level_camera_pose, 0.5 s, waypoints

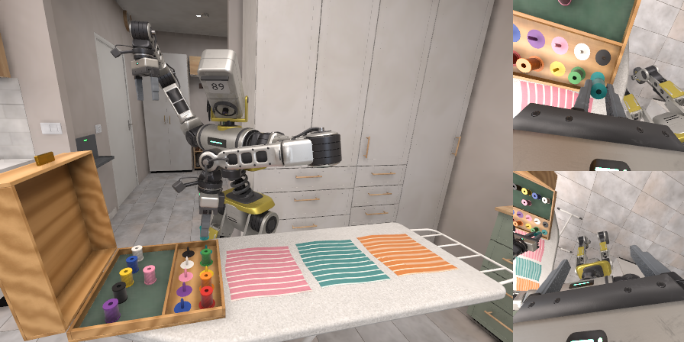R -391 -28 877, 0 100 0, -74 0 67, 110. L -144 347 614, -14 99 -3, -24 0 97, 25. Base. Camera 1310, 1 26 97, 100 -2 0
R402493469500600500426500567110 L464587403486599497476500597025 B500500500

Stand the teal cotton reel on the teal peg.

L464590404487599497476500597020
